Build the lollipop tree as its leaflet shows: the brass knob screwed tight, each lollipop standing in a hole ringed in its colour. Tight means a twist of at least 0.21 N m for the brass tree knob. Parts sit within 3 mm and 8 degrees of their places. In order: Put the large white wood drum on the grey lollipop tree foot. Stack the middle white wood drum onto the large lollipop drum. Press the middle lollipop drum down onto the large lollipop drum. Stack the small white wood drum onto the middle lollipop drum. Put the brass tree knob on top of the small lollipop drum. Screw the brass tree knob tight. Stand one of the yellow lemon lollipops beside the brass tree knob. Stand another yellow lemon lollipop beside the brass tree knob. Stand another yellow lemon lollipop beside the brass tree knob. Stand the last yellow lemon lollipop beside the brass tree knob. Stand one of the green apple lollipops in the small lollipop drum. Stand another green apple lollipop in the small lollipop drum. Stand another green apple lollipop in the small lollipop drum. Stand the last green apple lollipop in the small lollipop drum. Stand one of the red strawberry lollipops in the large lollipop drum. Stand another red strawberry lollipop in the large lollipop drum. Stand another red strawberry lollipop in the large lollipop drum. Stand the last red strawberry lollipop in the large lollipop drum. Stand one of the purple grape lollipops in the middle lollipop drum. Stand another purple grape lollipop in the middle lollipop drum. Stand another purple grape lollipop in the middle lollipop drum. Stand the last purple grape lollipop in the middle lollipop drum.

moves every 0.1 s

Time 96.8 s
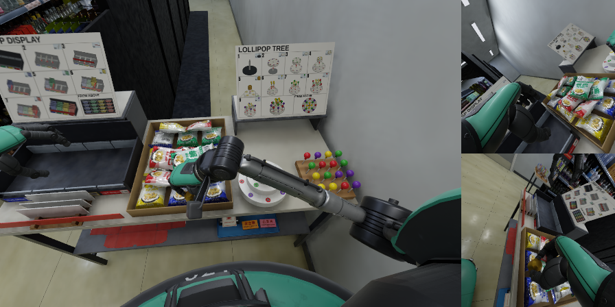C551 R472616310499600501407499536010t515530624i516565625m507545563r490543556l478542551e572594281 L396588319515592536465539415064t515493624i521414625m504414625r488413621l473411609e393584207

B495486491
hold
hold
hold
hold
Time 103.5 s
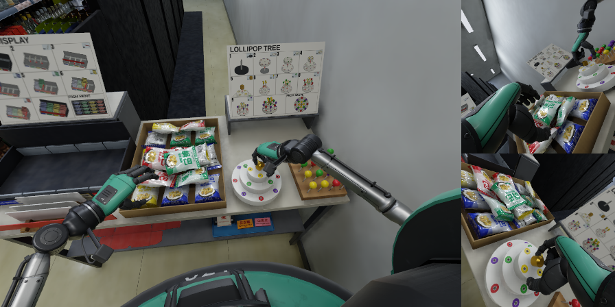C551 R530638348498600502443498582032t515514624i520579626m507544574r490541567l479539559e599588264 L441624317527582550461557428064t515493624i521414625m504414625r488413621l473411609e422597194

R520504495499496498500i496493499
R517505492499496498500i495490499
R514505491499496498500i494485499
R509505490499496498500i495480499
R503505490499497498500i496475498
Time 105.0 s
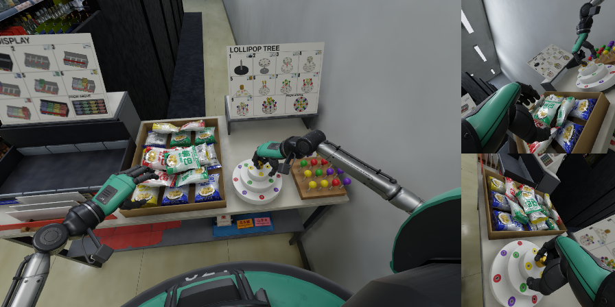C551 R530639349498600500421499562025t515514624i519566624m507544574r490541567l479539559e603583270 L441623318527582550461557428064t515493624i521414625m504414625r488413621l473411609e422597196

R521503510501497499500i496528501
R519504507501497499500i494524499
R515503502501497499500i493512498
R507500493500497499500i494494500
R500500488500496499500i496488501
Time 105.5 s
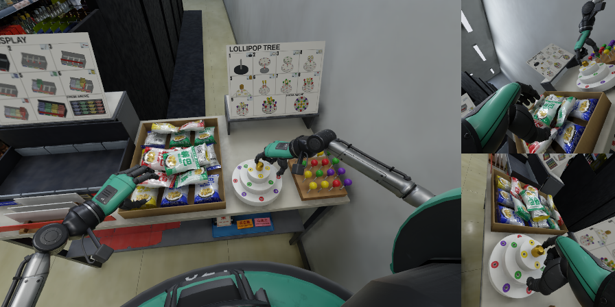C551 R536640347499600501417499555044t515514624i512603622m507544574r490541567l479539559e606580266 L441624317527582550461557427064t515493624i521414625m504414625r488413621l473411609e422597193

R495500487500495500500i499481503
R491499490500494500500i502475504
R489500495500494500500i503470503
R492500503500495500500i503471501
R494501509500495500500i503476499
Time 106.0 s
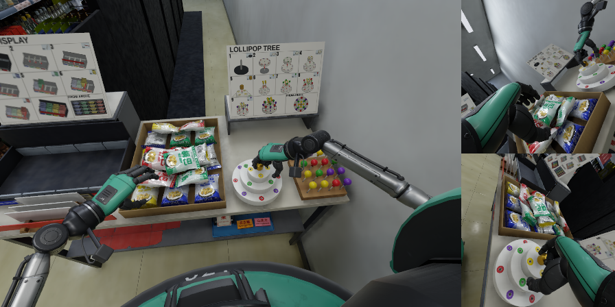C551 R531640346499600501412499547034t515514624i513582625m507544574r490541567l479539559e604581270 L441624317527582550461557428064t515493624i521414625m504414625r488413621l473411609e422597194

R498501513500495500500i502483499
R501500515500495500500
R504500512i500493499
R505500509i499496499
Ri499496499
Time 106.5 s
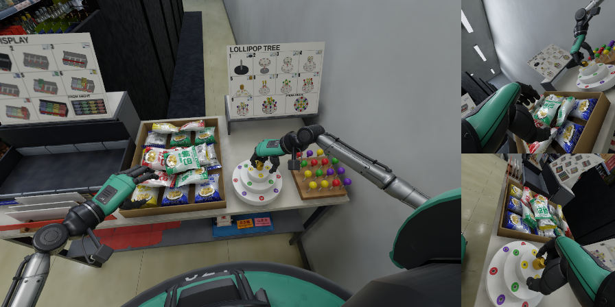C551 R529640350499600501409499541029t515514624i516574625m507544574r490541567l479539559e600583274 L441624317527582550461557428064t515493624i521414625m504414625r488413621l473411609e422597194

Ri499497499
Ri499496499
Ri499496499
hold
R503500501500500499500i499496500
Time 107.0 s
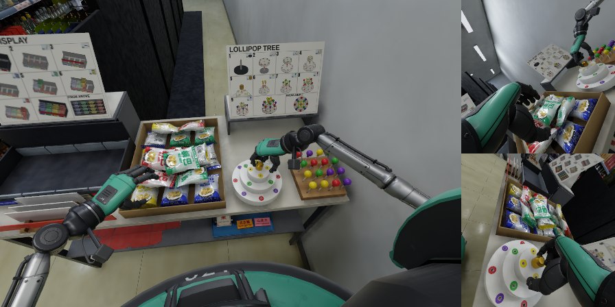C551 R529640350499600501409499541031t515514624i515577625m507544574r490541567l479539559e600583274 L441624317527582550461557428064t515493624i521414625m504414625r488413621l473411609e422597194

R506499503
R512499507i499496500
R516499509
R518499506
R517499499
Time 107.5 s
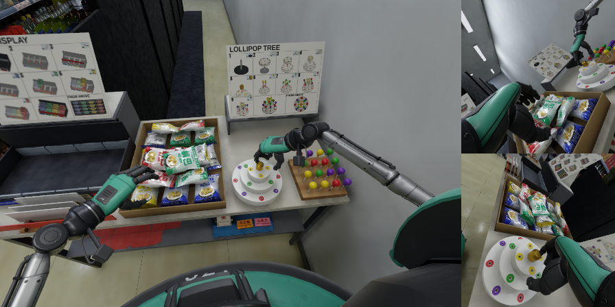C551 R534639352500600501409499541033t515514624i513582625m507544574r490541567l479539559e601581274 L441624317527582550461557427064t515493624i521414625m504414625r488413621l473411609e422597194

R514500493i502491499
R509500488500500500500
R503500484
R498500484i502497500
R493501486i502501501
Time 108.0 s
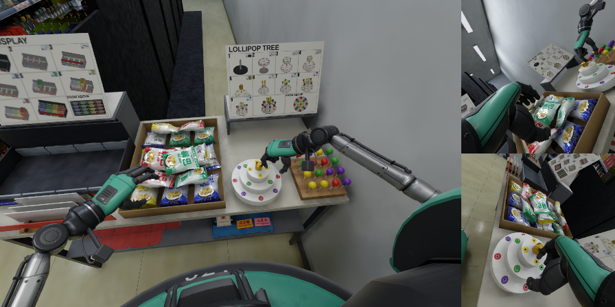C551 R538639348500600501409499542028t515514624i515571624m507543574r490541567l479539559e605579270 L441624317527582550461557428064t515493624i521414625m504414625r488413621l473411609e421597194

R489501490i502504501
R486501496i501506501
R486500502i500508501
R488500507i499511501
R491500512i498513501 L500500501
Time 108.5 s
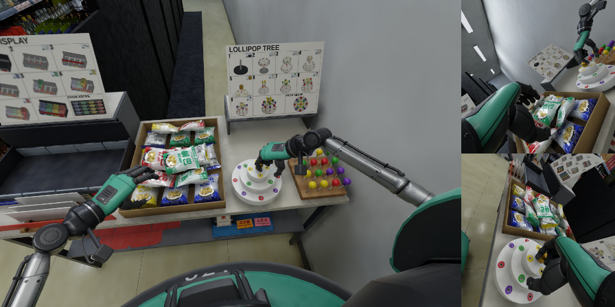C551 R532639346500600501409499541028t515514624i517572625m507544574r490541567l479539559e603581271 L441623317527582550461557428064t515493624i521414625m504414625r488413621l473411609e422597195

R495500516i498512500
R501500518i498511500
R508499516i497505499
R512500509i497500500
R513500503i498498500
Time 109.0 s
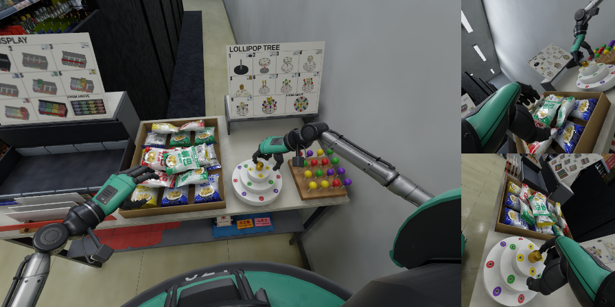C551 R533639352500600501409499541036t515514624i514586625m507544574r490541567l479539559e601581274 L441624317527582550461557427064t515493624i521414625m504414625r488413621l473411609e422597194

R512500498i499496500
R511499494i500494500
R508500490i501492500
R504500486i503490500
R498500483i503488500
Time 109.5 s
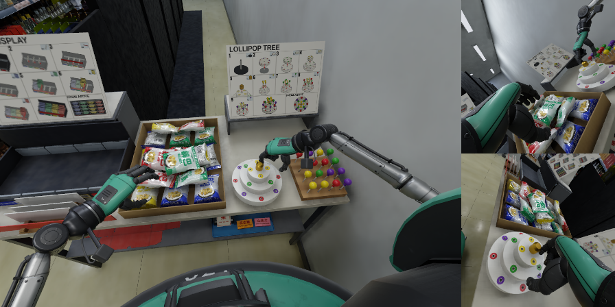C551 R538639350500600502410499543035t516514624i512585625m507544574r490541567l479539559e604579270 L441624317527582550461557427064t515493624i521414625m504414625r488413621l473411609e422597193

R492501481i503490500
R487501484
R484501492i502502501
R484500502i501505501
R487500508i500507501
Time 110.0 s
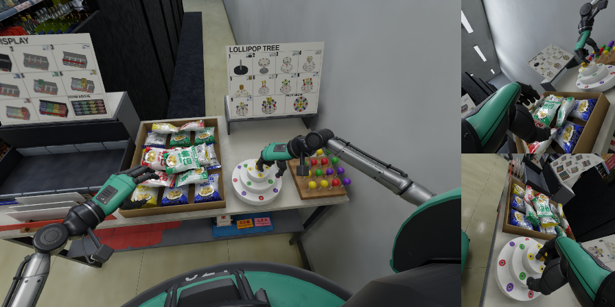C551 R533639346500600501409499541027t515514624i517569625m507544574r490541567l479539559e604580271 L441623318527582550461557428064t515493624i521414625m504414625r488413621l473411609e422597195

R491500512i499511501
R496500515i498512501
R502499517i498513501
R508499518i498509500
R511500512i498501500
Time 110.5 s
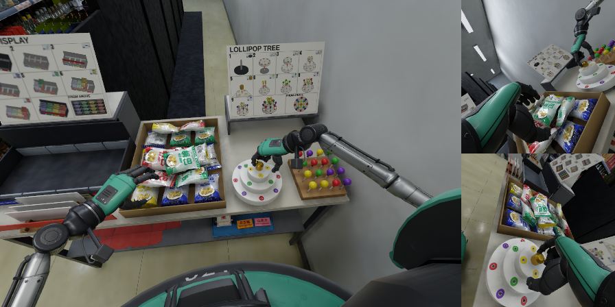C551 R532640351500600501409500541035t515514624i517586626m507544574r490541567l479539559e601582274 L441624317527582550461557428064t515493624i521414625m504414625r488413621l473411609e422597194

R514500506i497497500
R514500498i497495500
R511499493i498493500
R507500489i500492500
R503500486i502490500
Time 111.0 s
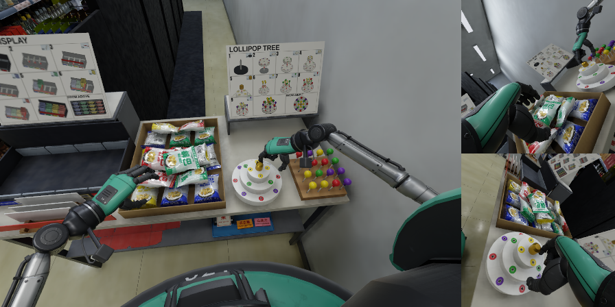C551 R538640351500600502409499542036t516514624i512586625m507544574r490541567l479539559e603580272 L441624317527582550461557427064t515493624i521414625m504414625r488413621l473411609e422597194

R497500483i502490499
R491501482i502493499
R487501487i502500500
R485501494i501504501
R484501501i501507501
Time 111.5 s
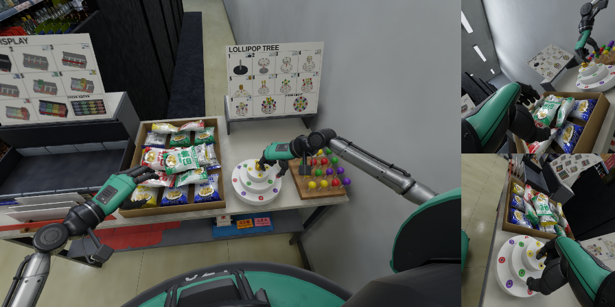C551 R535640346500600501409499542027t515514624i516570624m507543574r490541567l479539559e605580270 L441623318527582550461557428064t515493624i521414625m504414625r488413621l473411609e422597195

R486501507i500510501
R490501512i499514501
R495501516i498516501
R499500516i498514501
R502499512i496508500
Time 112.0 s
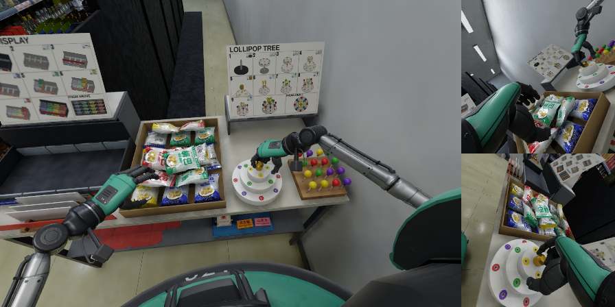C551 R531640350500600501409499541035t515514624i517585625m507544574r490541567l479539559e601582274 L441624317527582550461557428064t515493624i521414625m504414625r488413621l473411609e422597195

hold
Ri499497500
Ri500494500
Ri501493500
Ri501492500
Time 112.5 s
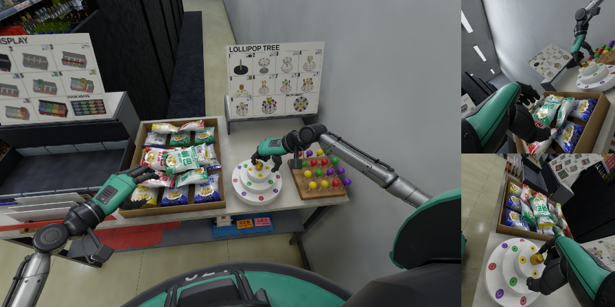C551 R531640351500600501409499542035t516514624i514585625m507544574r490541567l479539559e600582274 L441623317527582550461557428064t515493624i521414625m504414625r488413621l473411609e422597194

Ri501492500
Ri501492500
R503500501i501491500
R505500504
R509500505i501490499
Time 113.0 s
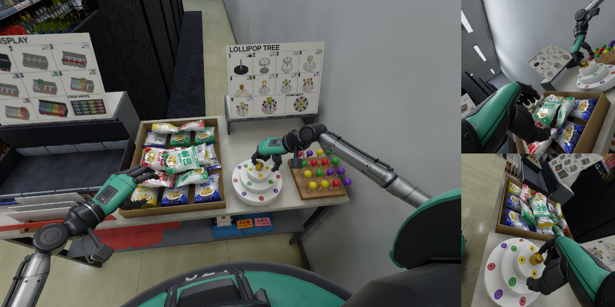C551 R531640351500600501409499541034t515514624i515583626m507544574r490541567l479539559e600582274 L441624317527582550461557428064t515493624i521414625m504414625r488413621l473411609e422597194

R513500504i501490499
R515501499i501489499
R515500493i502487499
R510500487i502487499
R504501483i503488499
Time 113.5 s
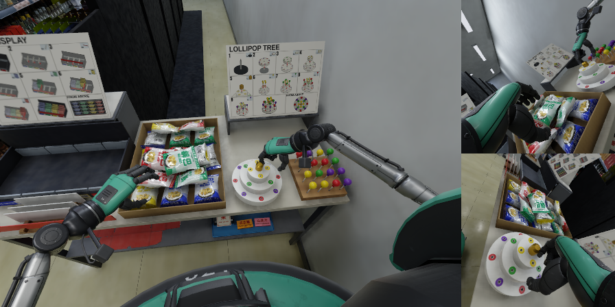C551 R537640351500600501409499542030t515514624i514575625m507544574r490541567l479539559e603580271 L441624317527582550461557427064t515493624i521414625m504414625r488413621l473411609e422597194

R497501483i502495500
R492501486i501502501
R488501491i501505501
R487500497i500507501
R487500503i500509501
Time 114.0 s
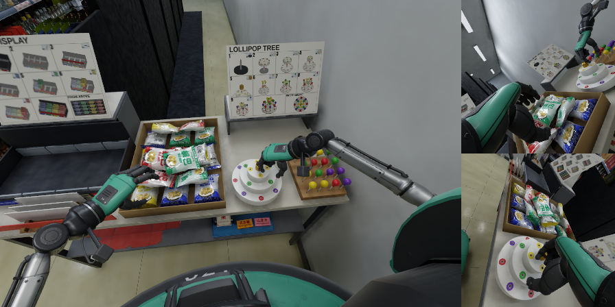C551 R534640345500600501409499541027t515514624i517569624m507544574r490541567l479539559e604580270 L441624317527582550461557428064t515493624i521414625m504414625r488413621l473411609e422597194

R489500508i499511501
R492500512i498512501
R496499515i498511501
R502499516i498508500
R508500514i497503499
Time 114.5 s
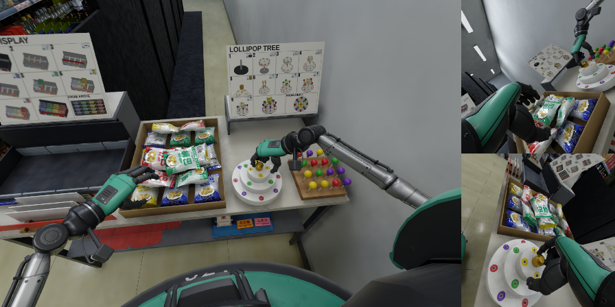C551 R531640350500600501409499541034t515514624i516584626m507544574r490541567l479539559e600582274 L441624317527582550461557428064t515493624i521414625m504414625r488413621l473411609e422597194

R511500508
R513500503i498498500
R513500498i500497500
R512500493i500494500
R508500489i501492500
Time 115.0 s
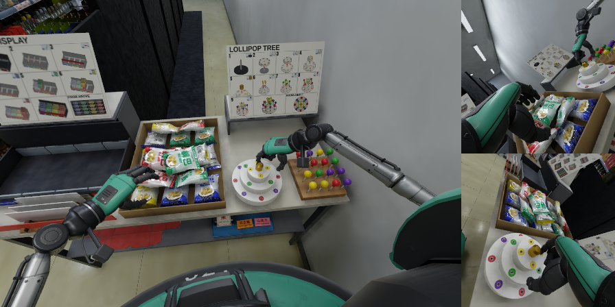C551 R537640352500600501409499542037t515514624i512588625m507544574r490541567l479539559e602581272 L441624317527582550461557428064t515493624i521414625m504414625r488413621l473411609e422597194

R503500485i503489501
R497500482i503487501
R491501480i504486500
R485501481i504490500
R482501489i502501500
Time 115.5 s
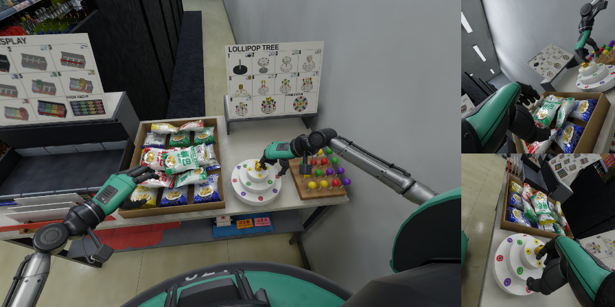C551 R535640346500600501409499543027t515514624i516569624m507543574r490541567l479539559e604580269 L441623317527582550461557428064t515493624i521414625m504414625r488413621l473411609e421597194

R483501501i501505501
R487501509i500506501
R493501512i499507501
R498500514i499511501
R501500513i498509500
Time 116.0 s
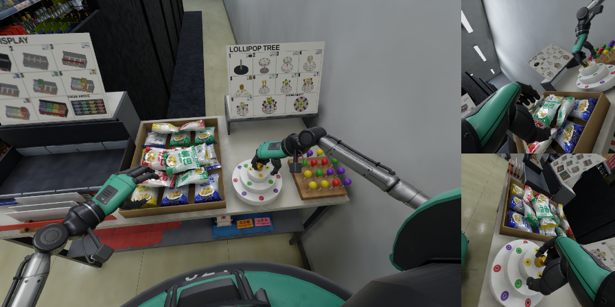C551 R530640348500600500409499541032t515514624i518578626m507544574r490541567l479539559e601582273 L441624317527582550461557428064t515493624i521414625m504414625r488413621l473411609e422597194

Ri498504499
hold
Ri498499500
Ri498498500
Ri499497500
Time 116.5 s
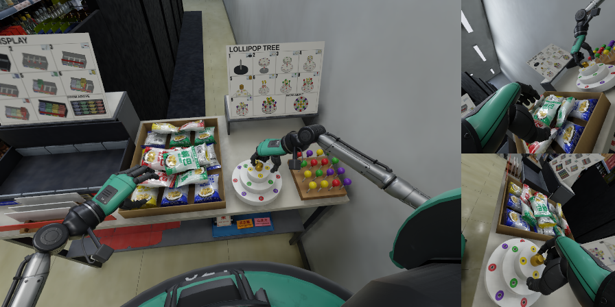C551 R530640350500600501409499541034t515514624i514583625m507544574r490541567l479539559e600583273 L441624317527582550461557428064t515493624i521414625m504414625r488413621l473411609e422597194

R501500501i500496500
R505500504500499500500i500496500
R510499507500497500500i500495500
R514499507500496500500
R515499503500496500500i500493500
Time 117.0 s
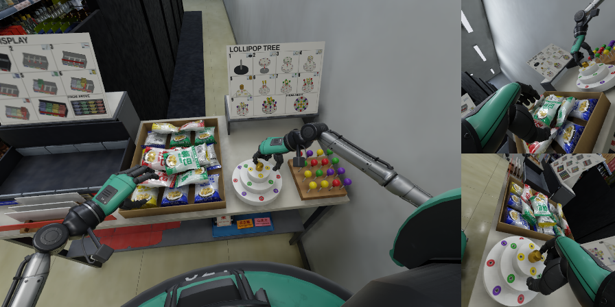C551 R533640352500600501408499538035t515514624i514585625m507544574r490541567l479539559e600582275 L441624317527582550461557428064t515493624i521414625m504414625r488413621l473411609e422597194

R515500498500496500500i501491500
R513500493500496500500i502490500
R508500488500496500500i503489500
R502501484499495500500i503490500
R496501483499495500500
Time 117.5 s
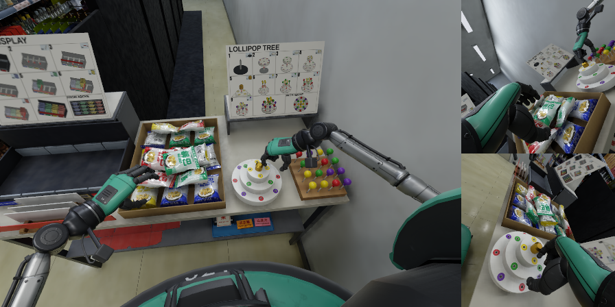C551 R538640350500600501405499532029t515514624i514572625m507543574r490541567l479539559e603580272 L441624317527582550461557427064t515493624i521414625m504414625r488413621l473411609e421597194

R491501486500495500500i502501500
R487500489500495500500i501504500
R485501491499496500500i500506500
R484500499500496500500i500506500
R484499509500496500500t500504500i499498500
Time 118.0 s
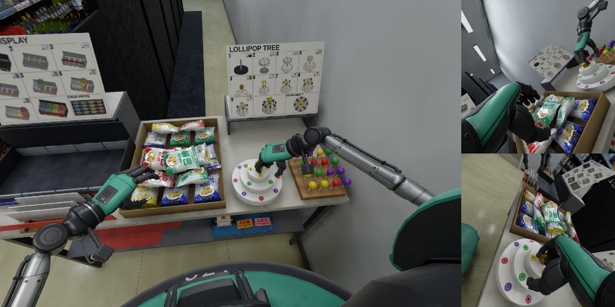C551 R532641345500600501403499525030t515514624i516576625m507544574r490541567l479539559e602581273 L441624317527582550461557428064t515493624i521414625m504414625r488413621l473411609e422597194

R488499516500496500500t500509500i499491500
R493500518500496500500t500513500i499489500
R496500514500496500500t499512500i499503500
R499499509501497500500t499510500
R500499505t500500499i500495499r500500499
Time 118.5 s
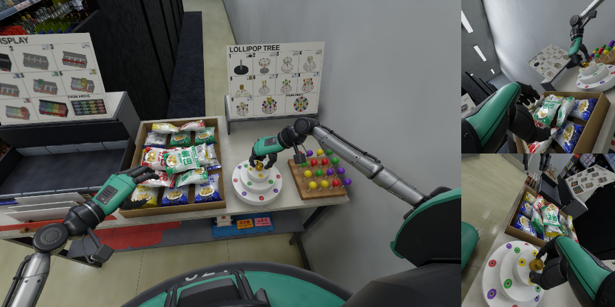C551 R528640352500600501402499518015t515529624i515574625m507544574r490541567l479539559e595583279 L441624317527582550461557428064t515493624i521414625m504414625r488413621l473411609e422597194

R498500501t501507497i502482497m500500498r500500498l500500499
R497500500t502517494i503472493m500500497r500500497l500500497
R497499500t500498501i500503500m500500501r500499500l500500501
Rt501508498i501493498m499500500r499500500l500500501
R499499500500500500500t502520493i503482494m500500498r500501498l500500499
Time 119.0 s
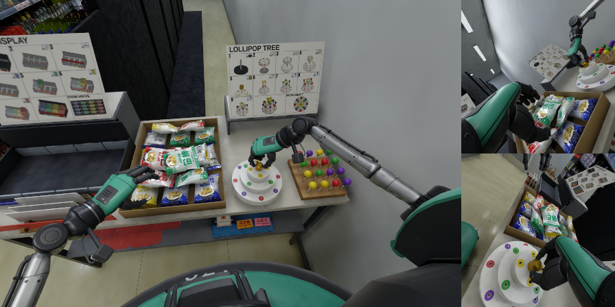C551 R527640352500600501402499518013t515528624i515568625m506543573r490540565l479539559e594583280 L441624317527582550461557428064t515493624i521414625m504414625r488413621l473411609e422597194

Rt504530488i504473490r500500497
Rm500500497r500500497l501501497
R499499500500501500500i504474490m500500497r500500497l501501498
R499500500500508500500m500500497l501501498
R499501500500515500500m500500497r500500497l500500498
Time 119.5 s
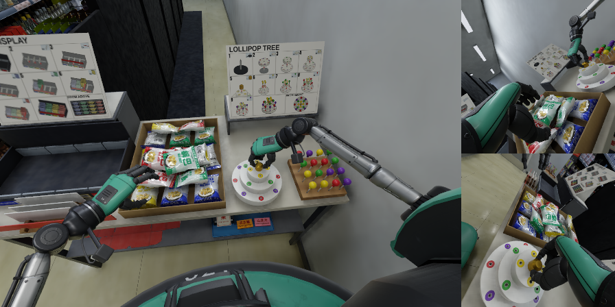C551 R527641352500600501402500522010t514530623i515566624m507544568r490541561l479541555e595584279 L441624317527582550461557428064t515493624i521414625m504414625r488413621l473411609e422597194

R499501500500518501500m500500497r500501497l500500498
R499501500500519501500
R499500501500519500500m500500497r500501498l500501498
R499500501500519500500
R499500501501519500500
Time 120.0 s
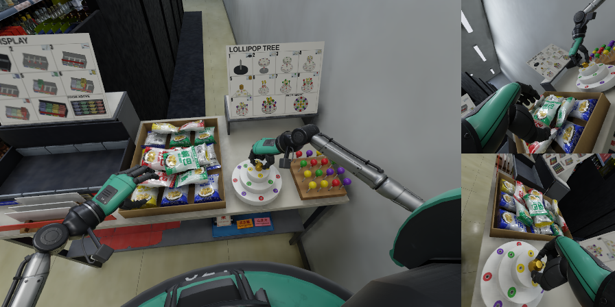C551 R527641352500600500414500552009t512530623i515566624m507544564r490542557l478541552e597585274 L441623317527582550461557428064t515493624i521414625m504414625r488413621l473411609e422597194

R499500501501520500500t508529489i504475491m500501499r499501499l500501499
R499500501500520500500
R500500502500518500500
R500500502501514500500
R500500501501510500500t510530488i504476491r500501499
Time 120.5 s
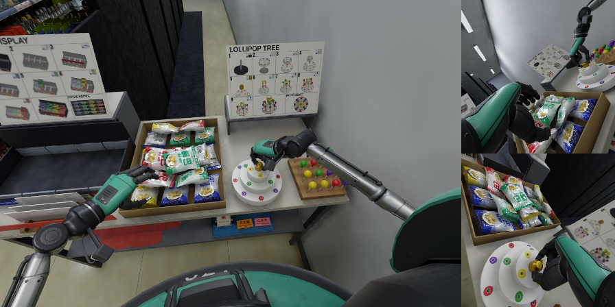C551 R527641352500600501434499575010t510530623i515565624m507545563r489542556l478542551e597588269 L441623317527582550461557428064t515493624i521414625m504414625r488413621l473411609e422597194

R501500501500508500500
R501500502500507500500
R501500502500507500500t512530488i504477491
R500500500500500500500
R500500500500497500500
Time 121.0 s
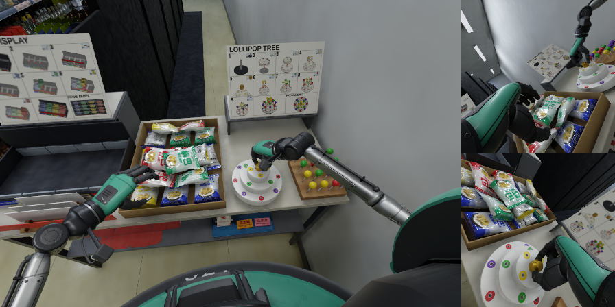C551 R527641352500600501441499581010t510530623i515565624m507545563r490543556l478542551e596589268 L441623317527582550461557428064t515493624i521414625m504414625r488413621l473411609e422597194

hold
hold
Rt512530488
hold
R500500500500505500500
R500500500500511500500
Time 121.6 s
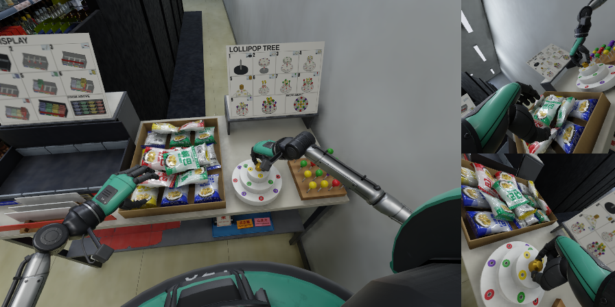C551 R527641352499600501441499581010t512530623i515565624m507545563r490543556l478542551e596589268 L441624317527582550461557428064t515493624i521414625m504414625r488413621l473411609e422597194

R500500500500514500500t513531487i504478492
R500499500500514500500
R500499500500510500500
hold
hold
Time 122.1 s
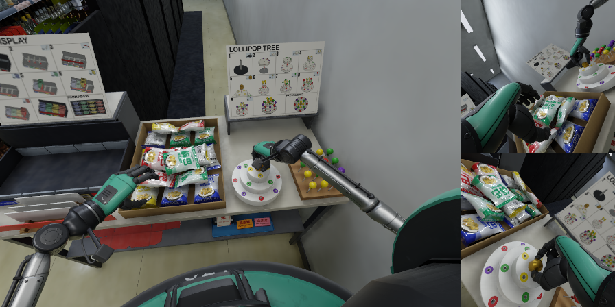C551 R527641352499600501456499590009t512530623i517565625m507545563r490543556l478542551e593592265 L441624317527582550461557428064t515493624i521414625m504414625r488413621l473411609e422597194

hold
hold
R499499500t515530487i502477491
hold
R498499500
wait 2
R498499500500504499500t515531486
R499499500500507499500
R499499500500508500500t516530487i501478492
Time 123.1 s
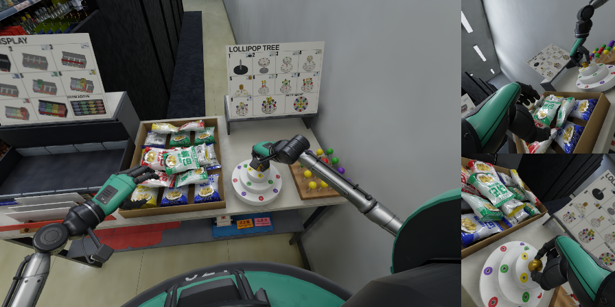C551 R527641352500600501460499592009t513530623i518565624m507545563r490543556l478542551e591593264 L441623317527582550461557428064t515493624i521414625m504414625r488413621l473411609e422597194

R498499500500508500500
hold
hold
R499499500i503479493
hold
R499498500500500500500t512523492i502484495
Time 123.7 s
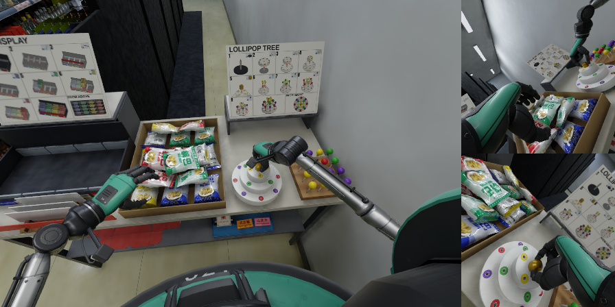C551 R527641352500600501465499594010t514530624i517565625m507545563r490543556l478542551e590594264 L441623317527582550461557428064t515493624i521414625m504414625r488413621l473411609e422597194

R498498500499494500500t504508498i499494498
R498497500499488500500t499499500i499500500
R499497500500490500500t499499500i499501500
Rt500499500i500502500
Rt500499500i500502500
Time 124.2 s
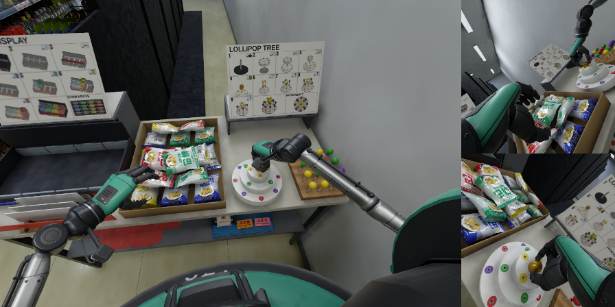C551 R526640352500600501454499589015t513526624i516567625m507545563r490543556l478542551e593592265 L441624317527582550461557428064t515493624i521414625m504414625r488413621l473411609e422597194

Rt500495499i500506500m500500502r500499501l500499501
Rt502492499i500507500m500499506r500499502
Rt502494500m500498507r500498506l500498503
R501501500t501497501i499501501m500499507r500499504l501498506
Rm500500505r500499507l501499504
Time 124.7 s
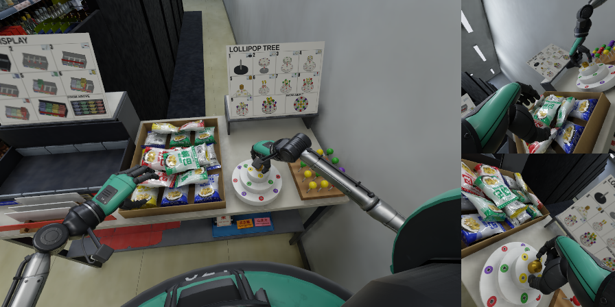C551 R526640352500600501454499589024t515519624i515574625m507543570r490541561l478540555e593592265 L441624317527582550461557428064t515493624i521414625m504414625r488413621l473411609e422597194

Rm500501504
Rt500501500r500499503l500500502
Ri500500499r500500502
hold
Rt500499500i500502500m500500501
Rt500493501i501510502m499500511
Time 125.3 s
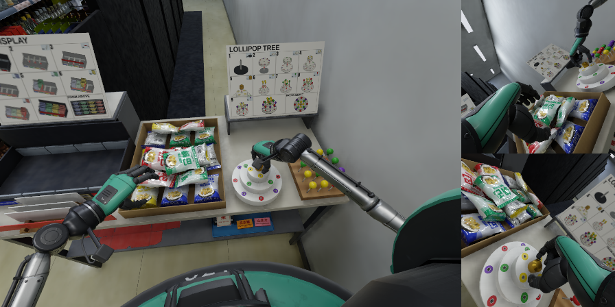C551 R527640352500600501454499589024t515520624i515574625m507544574r490540566l478540558e593592265 L441624317527582550461557428064t515493624i521414625m504414625r488413621l473411609e422597194

Rt500481502i503520502m498514535
Rt501476500i506526499m497541547l501500501
R500500500t501476497m499558537
Ri506513498m500550518
Rt500492498m502527503
